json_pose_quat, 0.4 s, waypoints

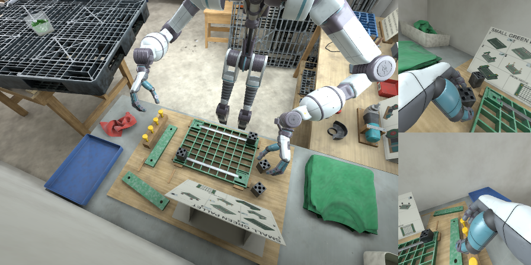R 544 -370 992, 33 62 -71, 88 -47 0, 60, tips 22 18 153, 30 98 155, 6 98 155. L 592 278 839, 53 -53 -67, -71 -71 0, 62, tips 22 -17 153, 30 -99 155, 6 -99 154. Base. Camera 1027 136 1726, -48 -23 -85, -37 93 -5
{"right": {"position": [0.544, -0.370, 0.992], "rotation": [0.198, -0.793, -0.473, -0.328], "gripper": 0.060, "thumb": [0.022, 0.018, 0.153], "index": [0.030, 0.098, 0.155], "middle": [0.006, 0.098, 0.155]}, "left": {"position": [0.592, 0.278, 0.839], "rotation": [0.155, 0.844, -0.349, 0.376], "gripper": 0.062, "thumb": [0.022, -0.017, 0.153], "index": [0.030, -0.099, 0.155], "middle": [0.006, -0.099, 0.154]}, "base": [0.000, 0.000, 0.000]}

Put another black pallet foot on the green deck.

{"right": {"position": [0.543, -0.370, 0.992], "gripper": 0.061, "thumb": [0.022, 0.017, 0.153]}, "left": {"position": [0.592, 0.278, 0.838], "gripper": 0.057, "thumb": [0.022, -0.021, 0.153], "index": [0.030, -0.095, 0.155], "middle": [0.006, -0.096, 0.154]}}
